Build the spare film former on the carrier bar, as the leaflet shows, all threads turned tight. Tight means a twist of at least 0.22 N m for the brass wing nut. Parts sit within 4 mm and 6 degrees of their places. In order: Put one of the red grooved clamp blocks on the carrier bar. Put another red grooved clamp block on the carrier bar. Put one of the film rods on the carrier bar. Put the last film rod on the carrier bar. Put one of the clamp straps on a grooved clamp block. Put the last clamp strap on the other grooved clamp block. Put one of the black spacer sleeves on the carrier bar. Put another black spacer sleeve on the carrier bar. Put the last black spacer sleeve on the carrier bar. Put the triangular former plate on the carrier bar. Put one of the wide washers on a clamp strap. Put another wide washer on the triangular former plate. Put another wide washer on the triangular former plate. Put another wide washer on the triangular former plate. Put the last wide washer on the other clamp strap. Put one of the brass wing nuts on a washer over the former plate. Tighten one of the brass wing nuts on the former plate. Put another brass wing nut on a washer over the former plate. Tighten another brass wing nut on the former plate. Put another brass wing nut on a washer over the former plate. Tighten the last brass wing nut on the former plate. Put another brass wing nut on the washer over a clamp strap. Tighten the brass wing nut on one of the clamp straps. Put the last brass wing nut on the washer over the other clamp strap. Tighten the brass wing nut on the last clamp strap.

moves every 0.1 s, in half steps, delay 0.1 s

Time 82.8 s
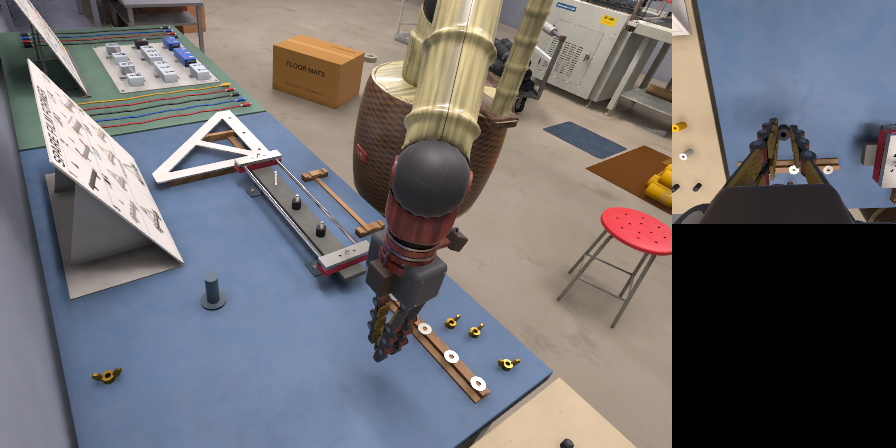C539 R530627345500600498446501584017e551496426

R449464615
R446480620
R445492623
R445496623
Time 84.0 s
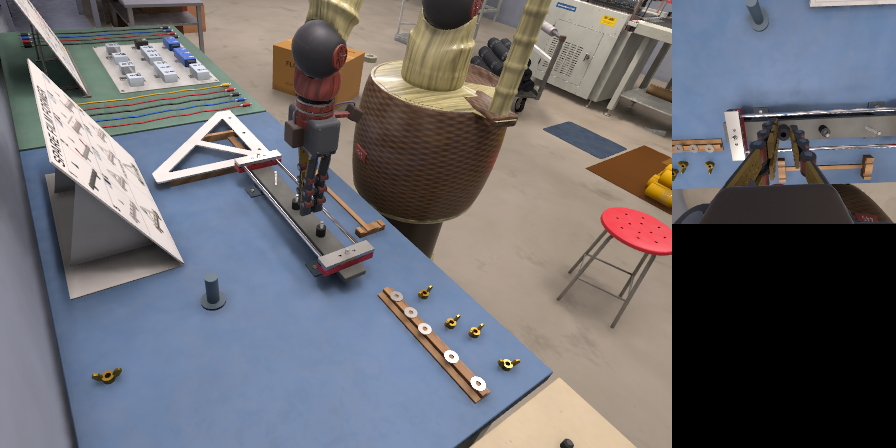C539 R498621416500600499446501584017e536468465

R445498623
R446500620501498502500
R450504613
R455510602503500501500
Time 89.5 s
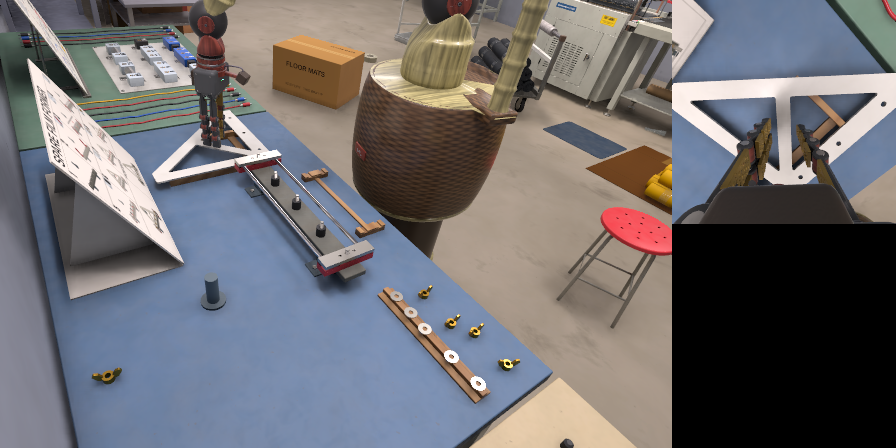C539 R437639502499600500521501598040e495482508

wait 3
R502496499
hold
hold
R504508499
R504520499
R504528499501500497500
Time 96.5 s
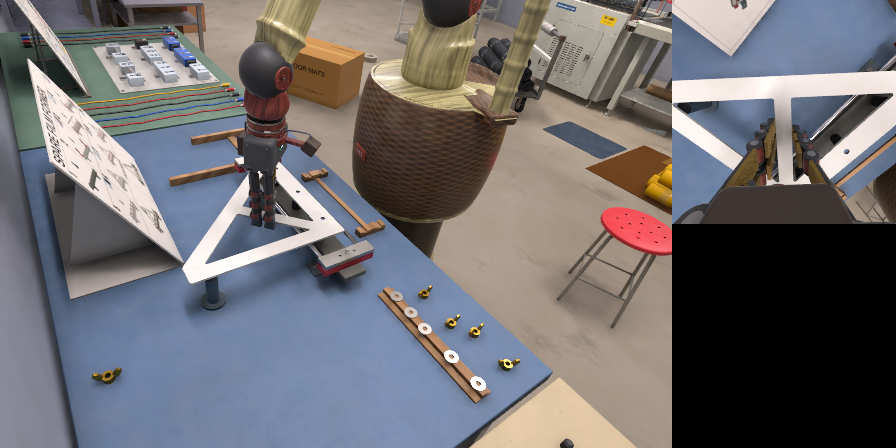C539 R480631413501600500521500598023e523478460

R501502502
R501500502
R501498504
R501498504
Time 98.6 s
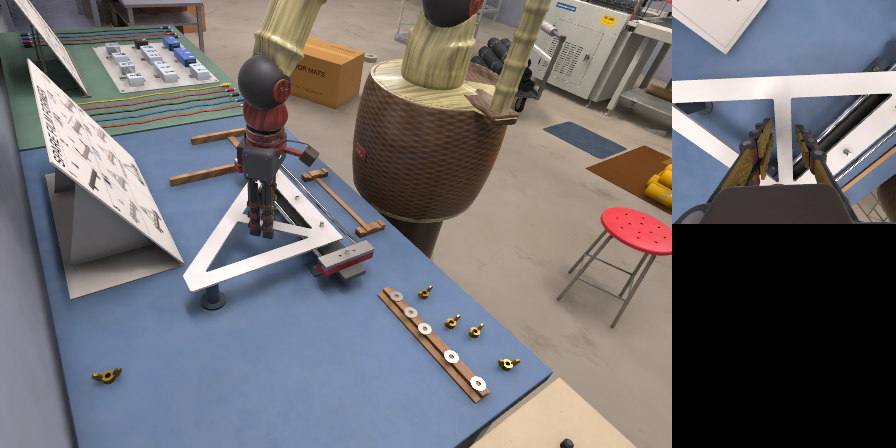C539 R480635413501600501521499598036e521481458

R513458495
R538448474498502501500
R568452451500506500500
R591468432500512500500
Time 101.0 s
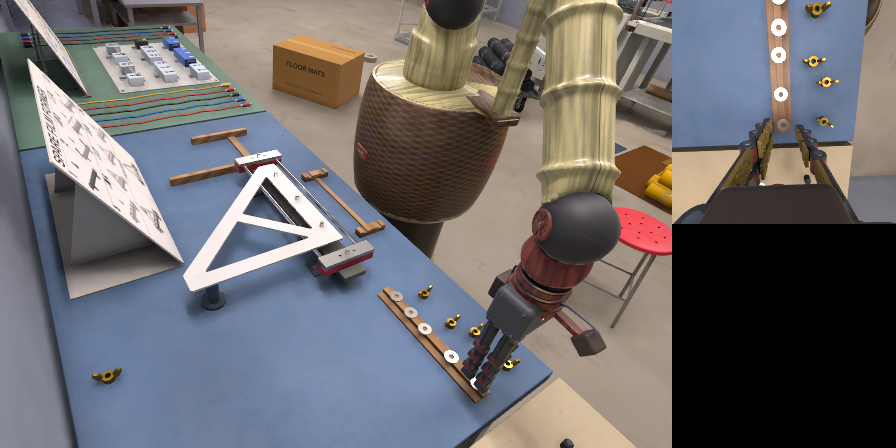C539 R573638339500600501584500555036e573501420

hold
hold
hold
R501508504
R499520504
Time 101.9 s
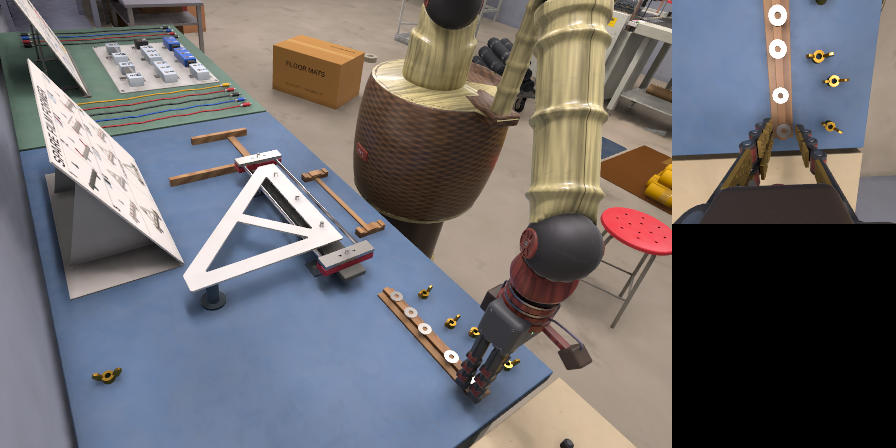C539 R573645339500600500584500554036e573506418

hold
hold
hold
hold
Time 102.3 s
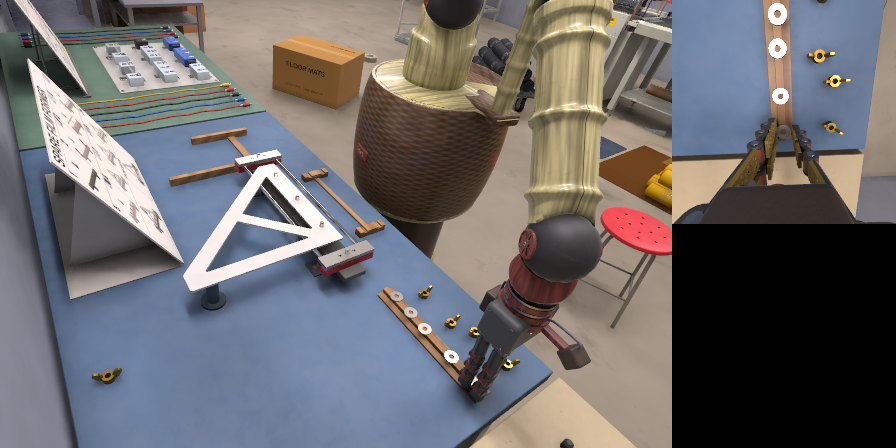C539 R573645339500600500584500554022e573506418

hold
R501494504
R501488504500500500490
R501474504
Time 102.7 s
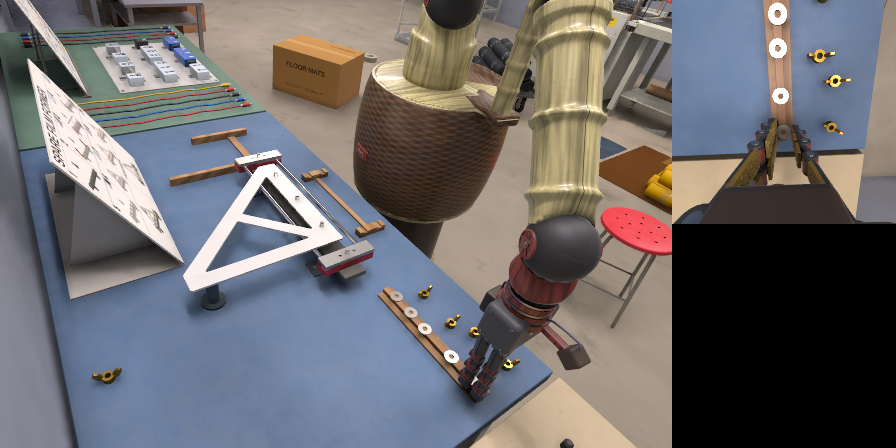C539 R572645339500600500584500554021e573506418

R494452508
R486430515
R469418534
R454416552
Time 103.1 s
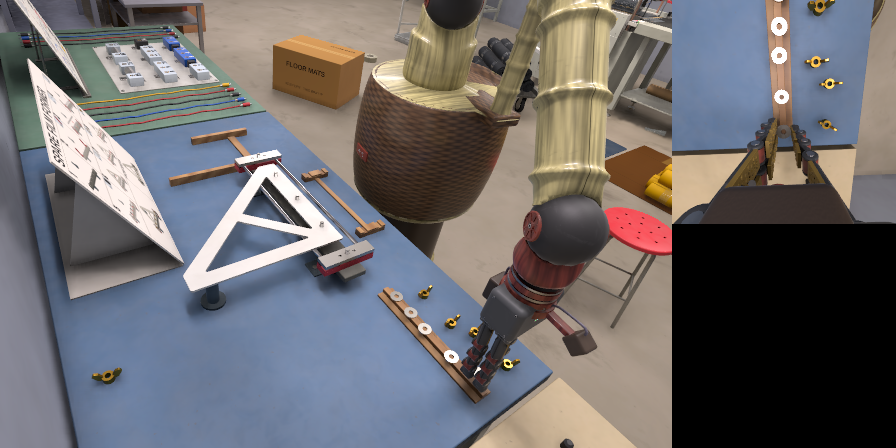C539 R571638340500600499584500554021e572499421

R436432571
R425452583
R416474593
R413486596
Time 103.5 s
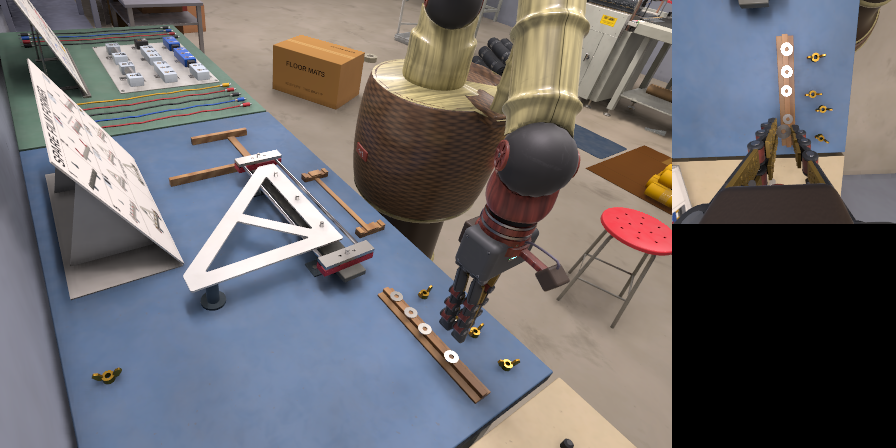C539 R560624353500600499584501554021e566484432

R413492596
R413496596
R414498595
R414502595
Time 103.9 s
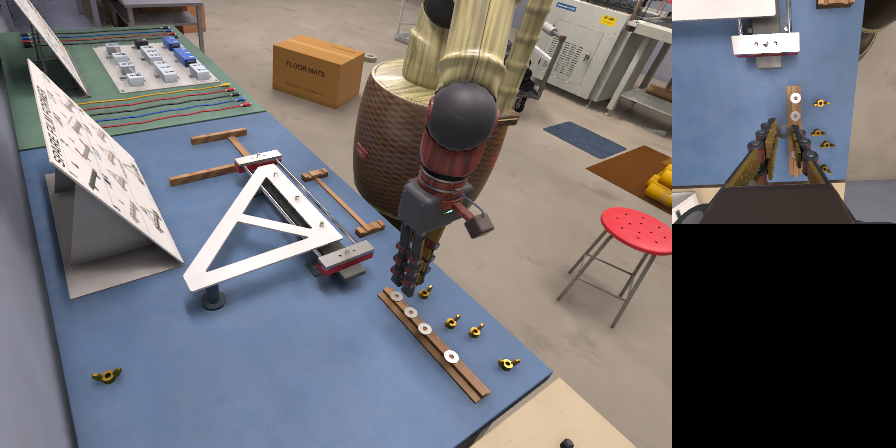C539 R542623371500600499584500554021e557476442

R420504587
R429508577
R447512561
R463518545
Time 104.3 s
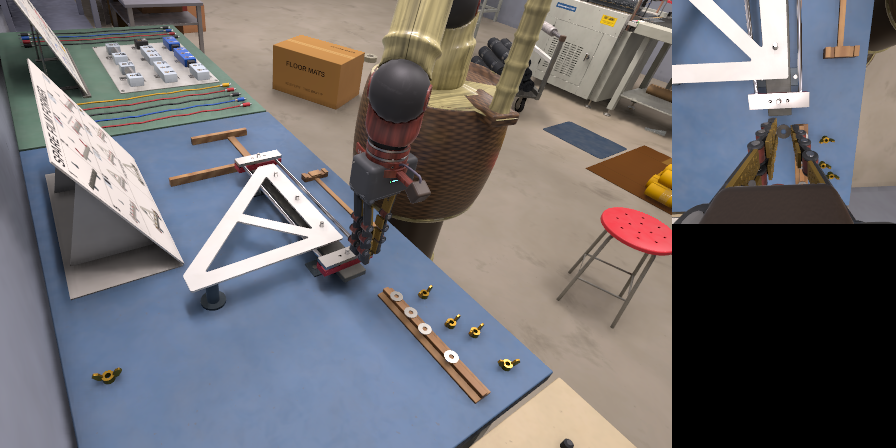C539 R526624389500600499584500554021e549472450

R478514527
R488510515
hold
hold
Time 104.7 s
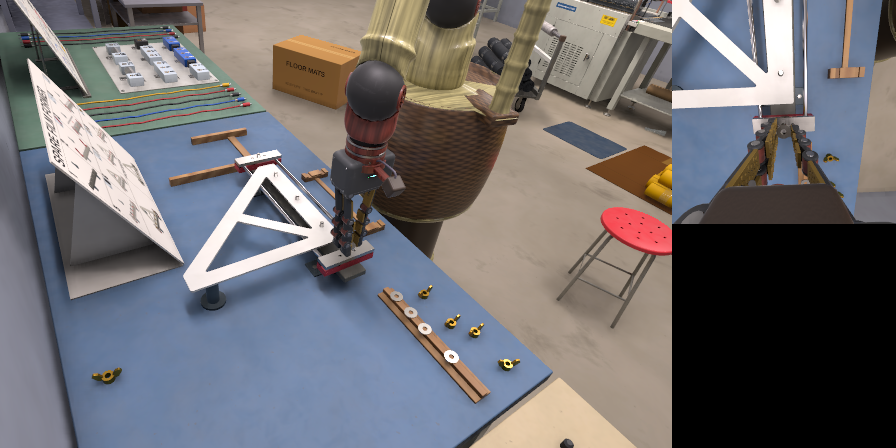C539 R520628395500600500584500554021e545473451

hold
R501498504
hold
R501500504
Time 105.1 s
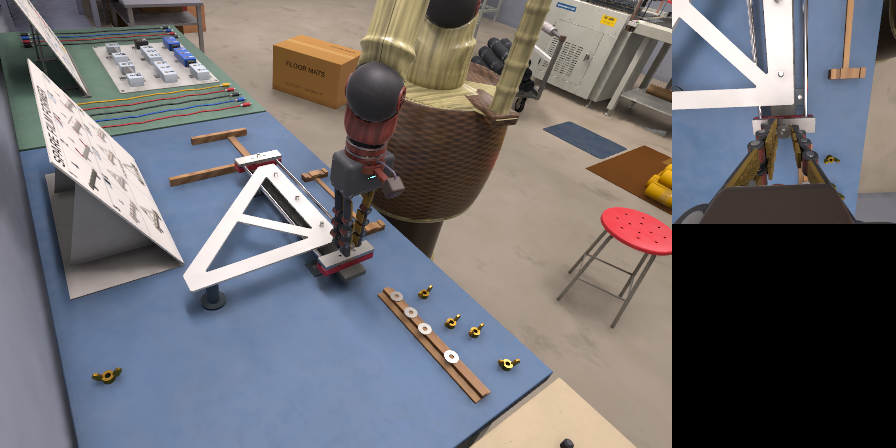C539 R520628395500600500584500554021e545473451

R501502502
R501506504
R501506504
R501506504
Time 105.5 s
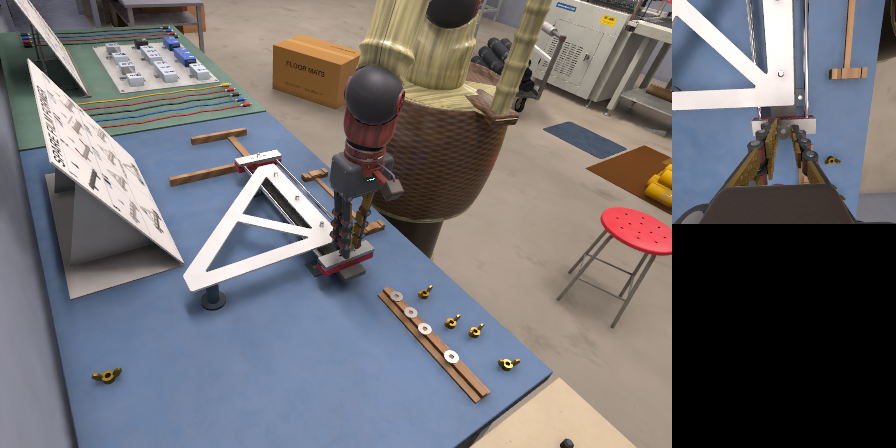C539 R520629395500600500584500554021e545474451

R501506502
R501504502
hold
hold
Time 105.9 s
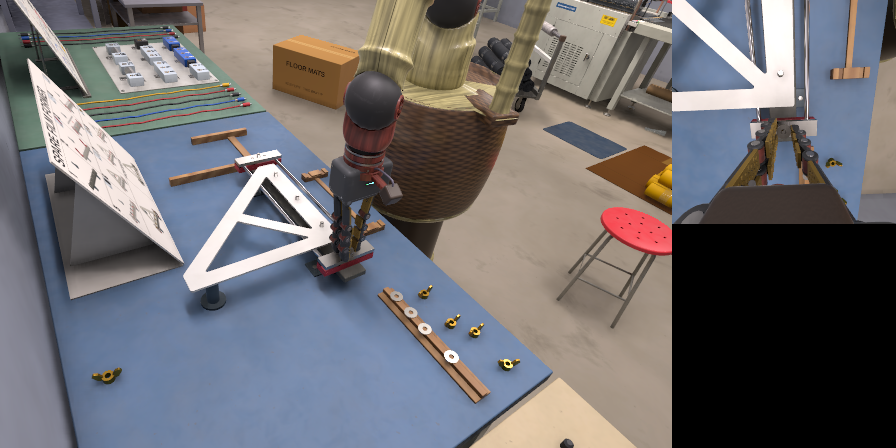C539 R520631395500600500584500554021e544475450

hold
R501500504
R501504504500500500511
R501504502
hold
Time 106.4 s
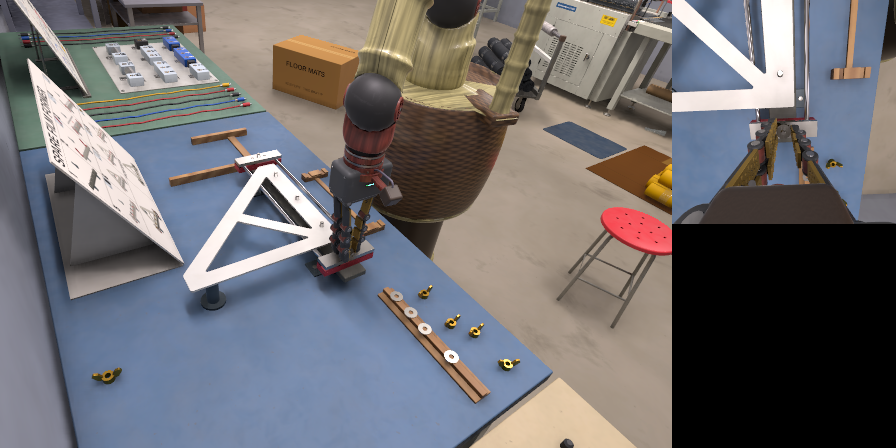C539 R520632395500600500584500554021e544476449

hold
hold
hold
R503496501500500500504
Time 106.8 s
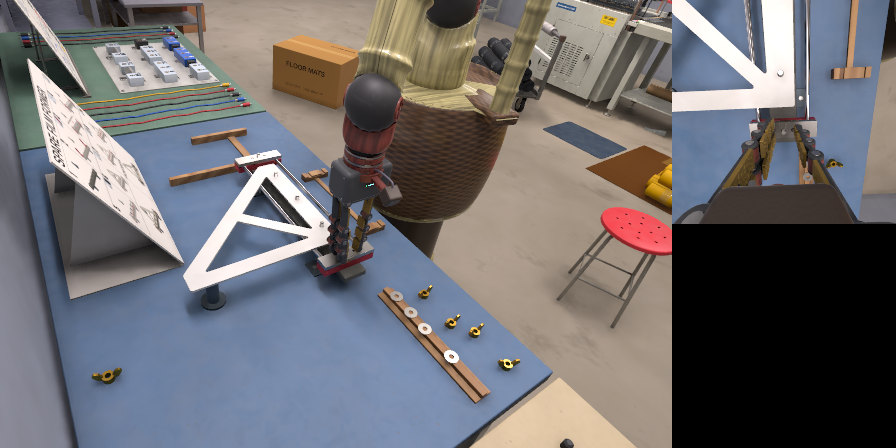C539 R520632395500600500584500554032e544476449

R508482497
R518466485
R546462456
R576470431
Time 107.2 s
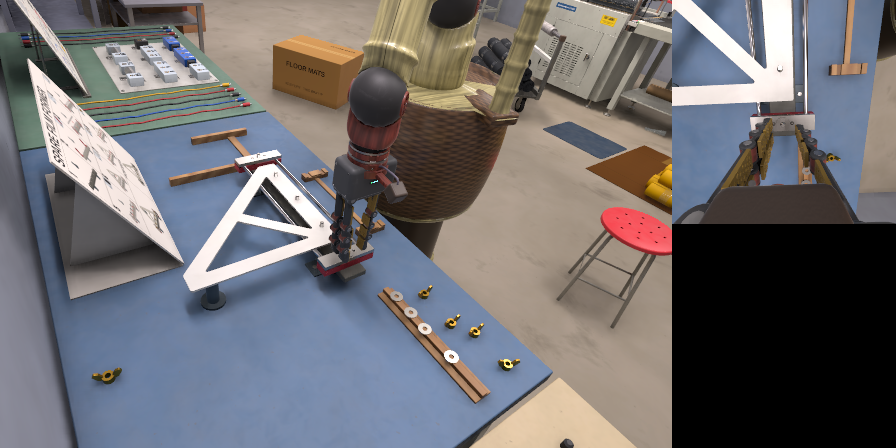C539 R522628393500600500584500554036e545474450

R596482410
R599490402
R600498404
R598502405
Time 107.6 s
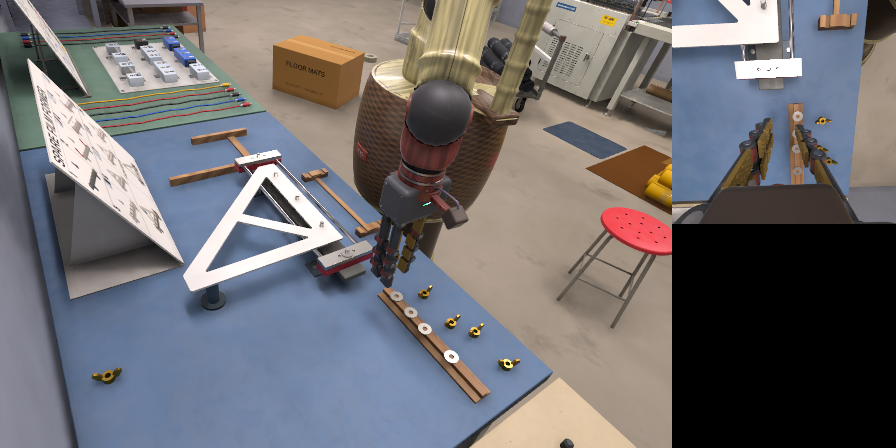C539 R541625374499600501584500554036e555476443

R595512408497500499500
R591528414
R572550433
R549562453
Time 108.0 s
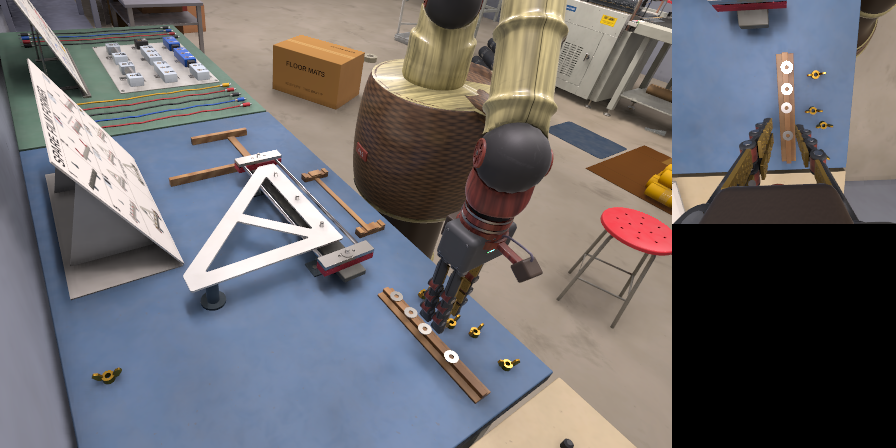C539 R559629356499600501584500554036e565485432

R524556479
R510538492
R501518502
R499506504
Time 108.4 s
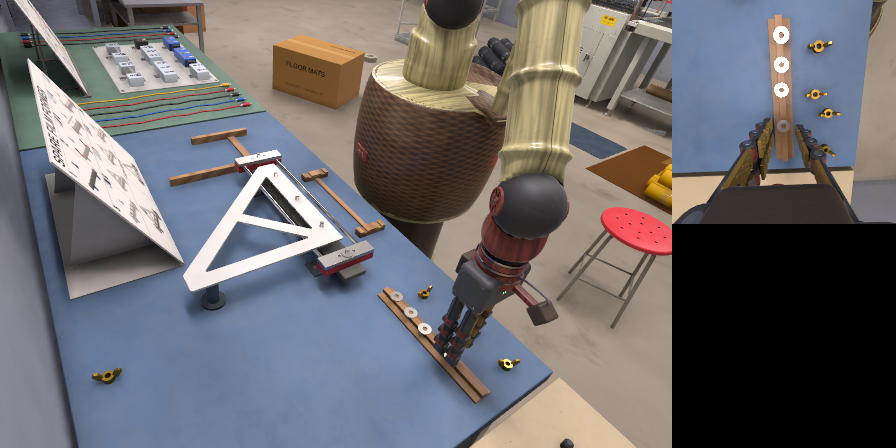C539 R564640350500600500584500554036e569495425

hold
hold
R501508502
R501520502
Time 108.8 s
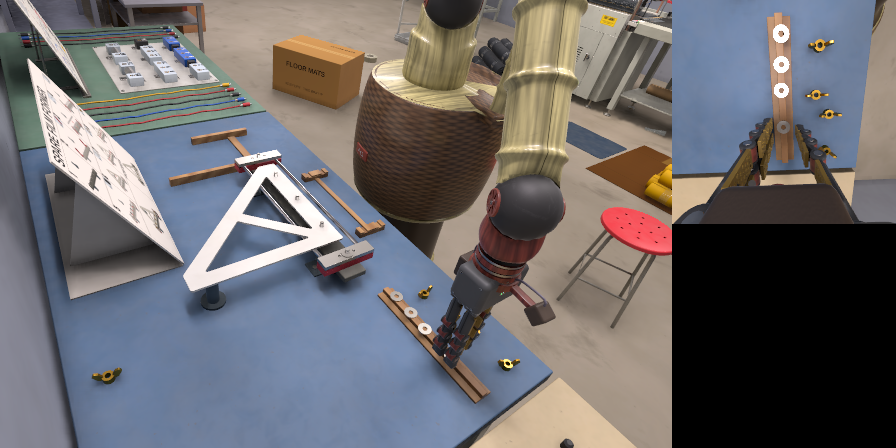C539 R564641351500600500584500554036e569496425

R499524503
R501516502497500499477
R501506502
R501500504
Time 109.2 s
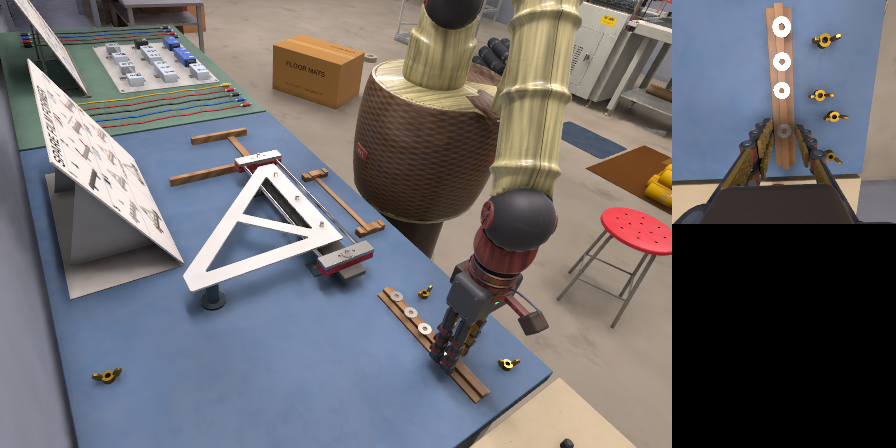C539 R564645350500600499584500554036e568499423

hold
hold
hold
hold
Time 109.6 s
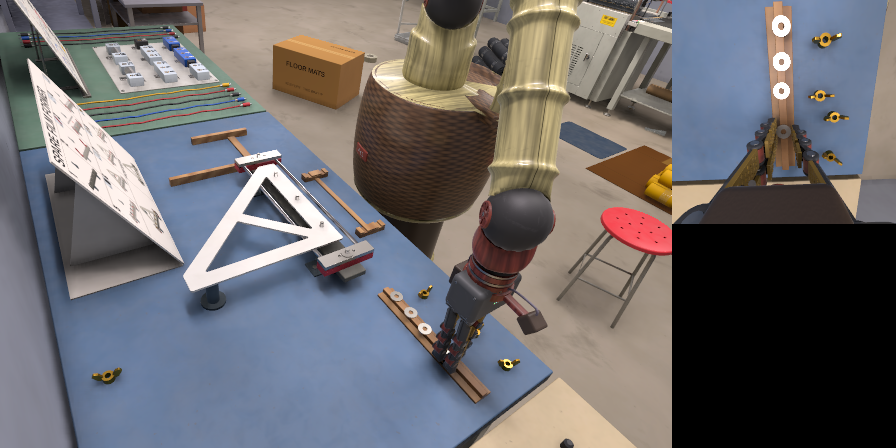C539 R564645350500600499584500554022e568499423

hold
R501494502
R501486504
R499472504
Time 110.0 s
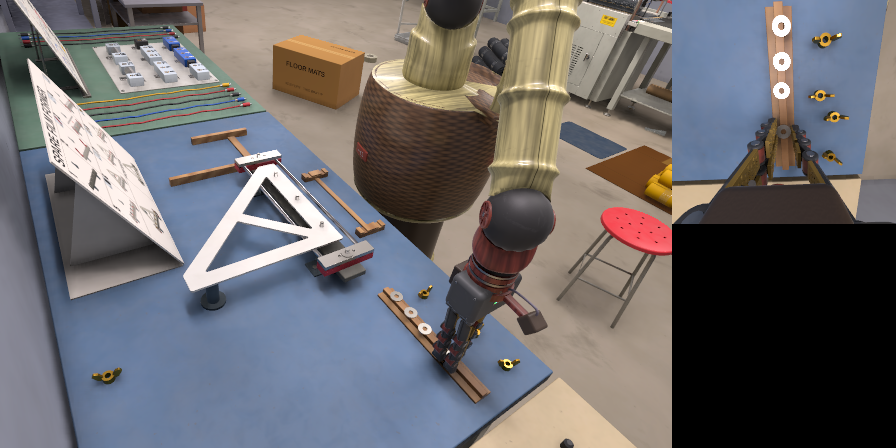C539 R564645350500600499584500554021e568499423

R493448511
R483426523
R466414542
R448416563
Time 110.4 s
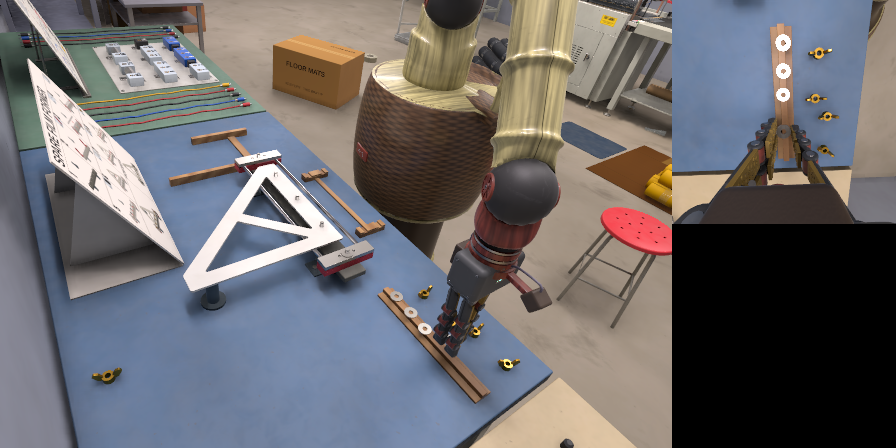C539 R562635353500600498584501554021e567492427

R428434580
R418456592
R410478601
R409490604
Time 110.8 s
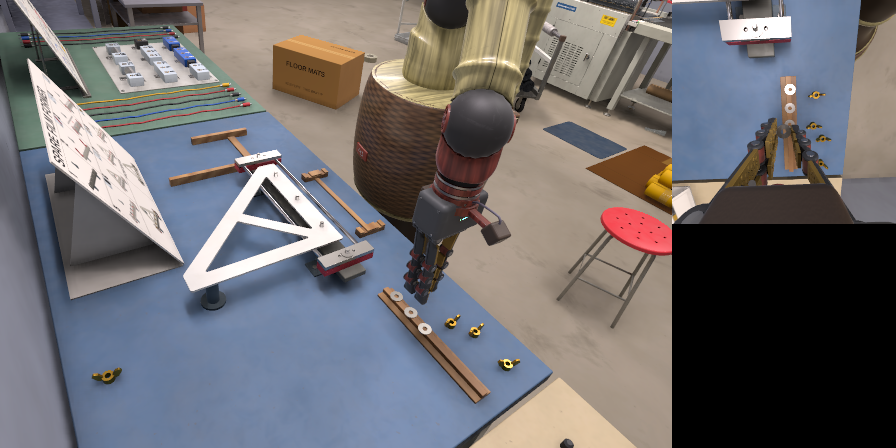C539 R548623369501600498584500554021e561478440

R409494604
R410498605
R408498606
R410502605
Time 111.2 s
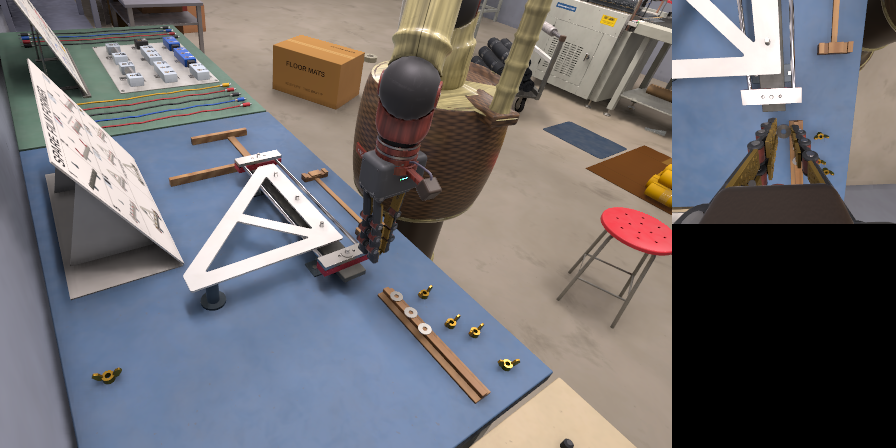C539 R529623390501600498584500554021e551471451

R415504597
R425510589
R439514570
R455516554
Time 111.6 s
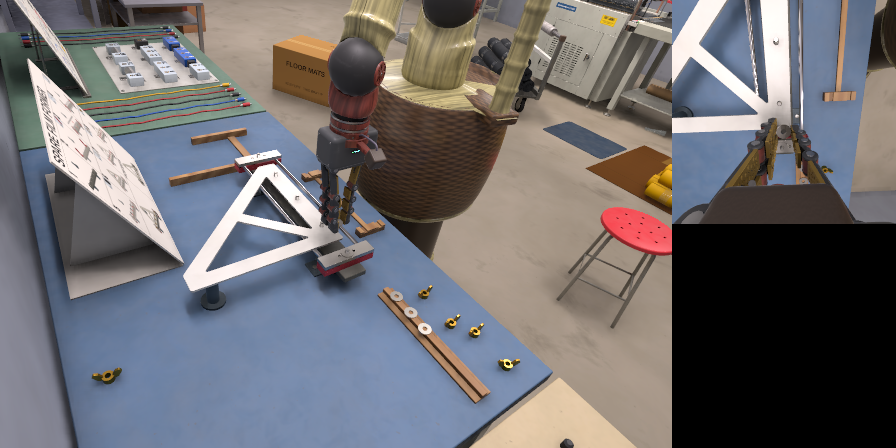C539 R513624408501600498584500554021e542468460

R473516533
R487512517
hold
R499498504
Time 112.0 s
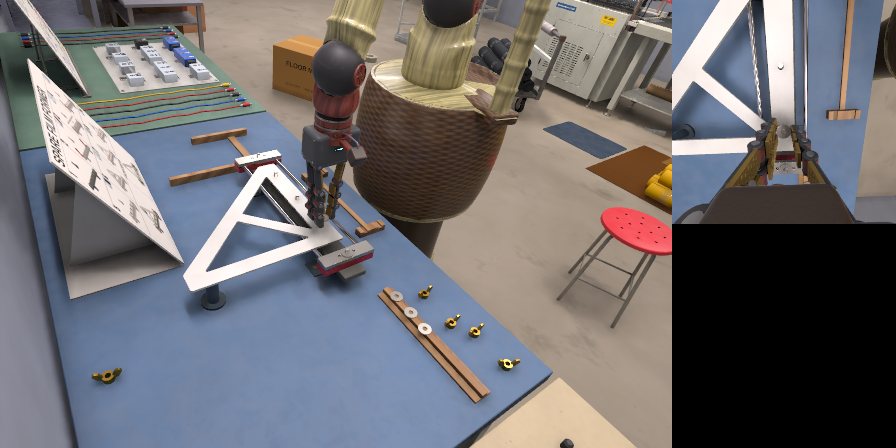C539 R508628414500600499584500554021e538470461

hold
hold
hold
R501502502
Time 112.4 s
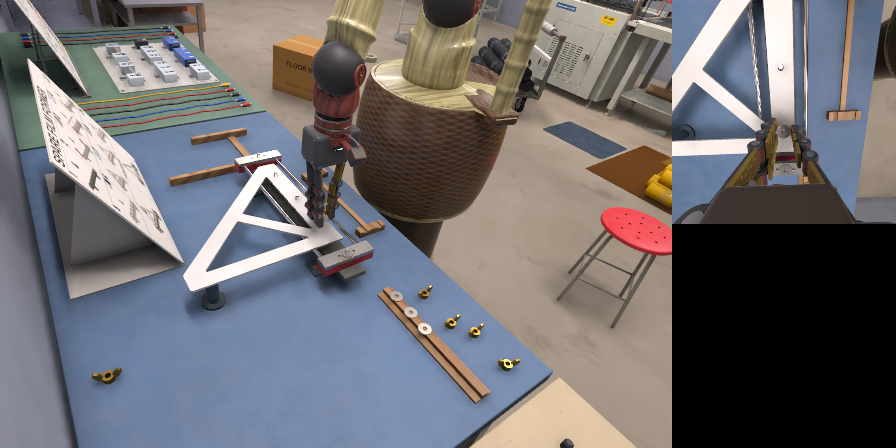C539 R508628414500600499584500554021e538470461

R501508502497500499500
R501510502
R501506502497500499500
R501504502
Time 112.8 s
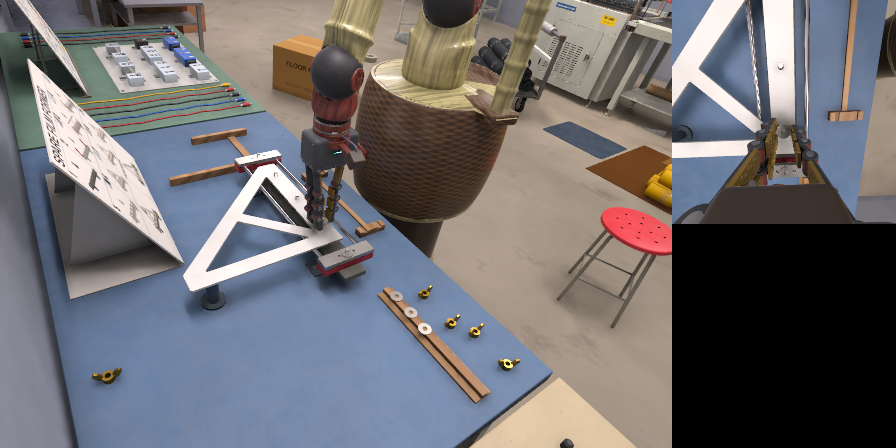C539 R508630414501600498584500554021e537471461

R501506504
hold
hold
hold
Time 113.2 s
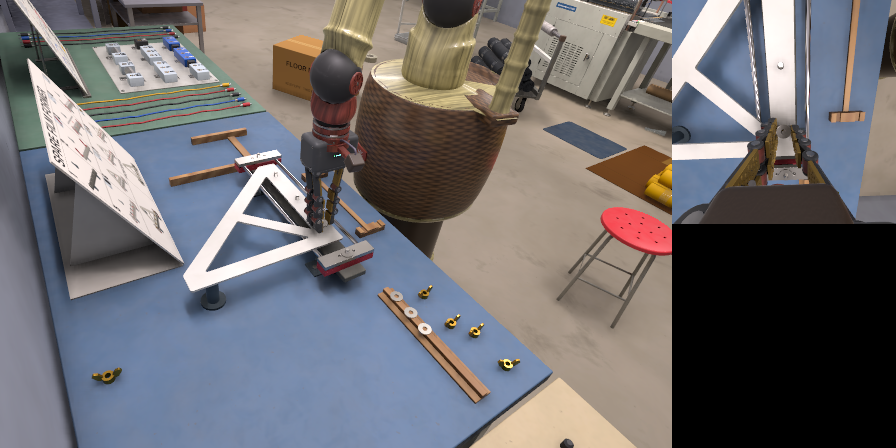C539 R508631414501600498584500554021e536472460

hold
R501500502
R501502502500500500511
R501502502
hold
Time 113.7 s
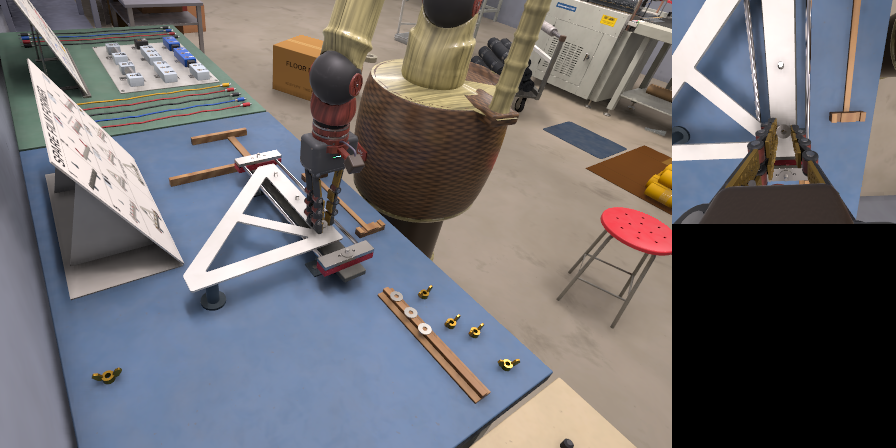C539 R508632414501600498584500554021e536472460

hold
hold
hold
R503498503500500500504
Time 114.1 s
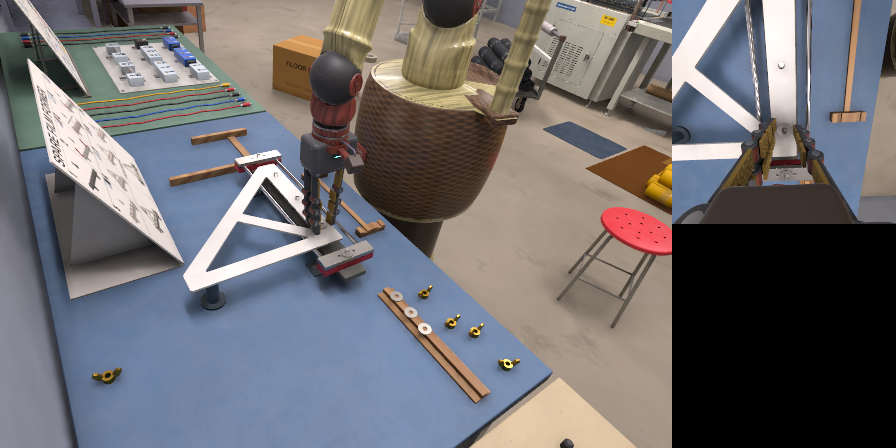C539 R507632414501600498584500554031e536472460

R508484499
R516468490
R540462463
R564468435
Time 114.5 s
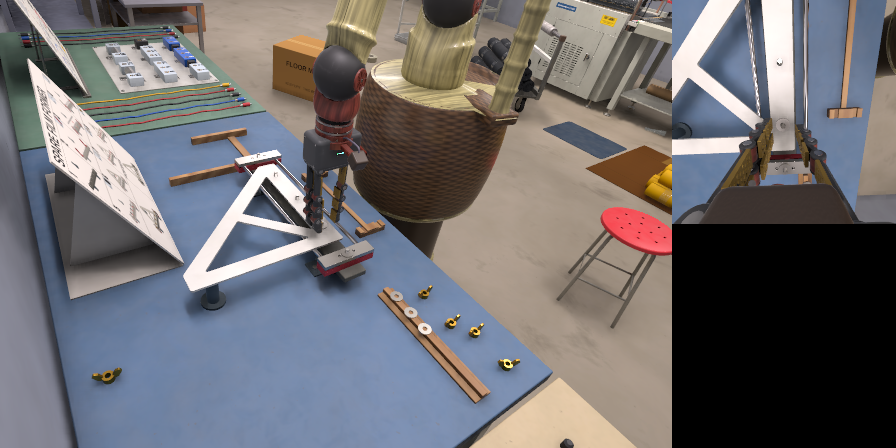C539 R509628412501600498584500554036e538471460

R585482415
R589490408500500500500
R591494409500500500500
R591496409500500500500
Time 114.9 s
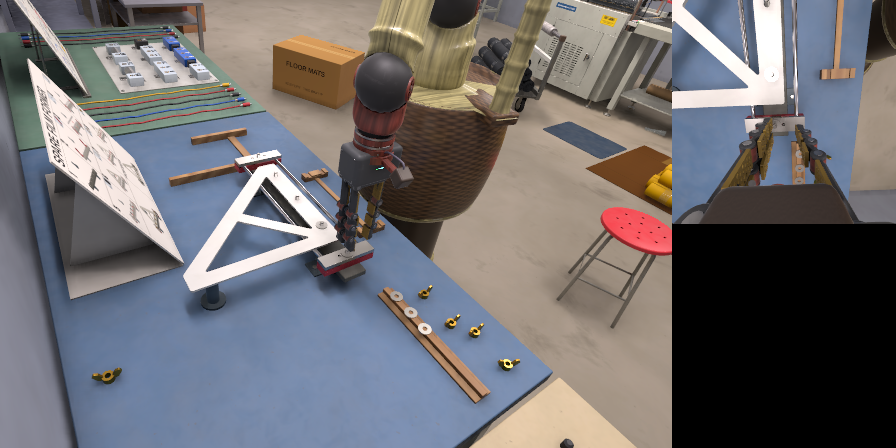C539 R526625395500600499584501554036e547471454

R592500411
R591506409
R587518410500500500500
R580534419
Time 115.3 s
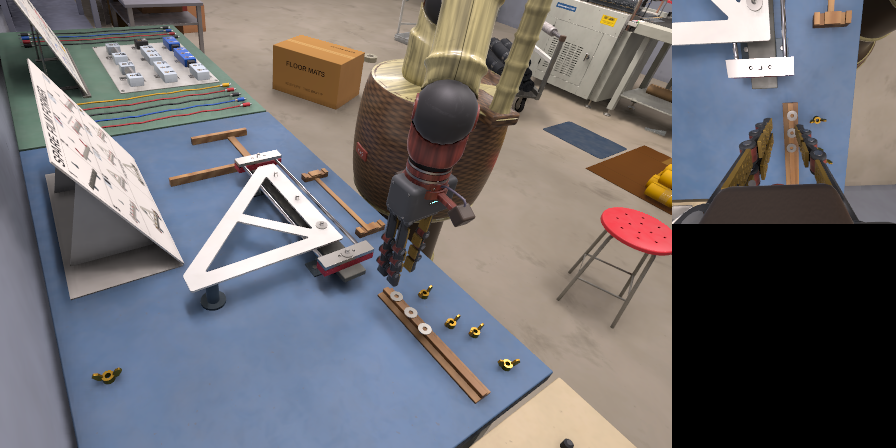C539 R544626376500600500584501554036e557475444

R561552439
R540560463
R520552485
R509534495
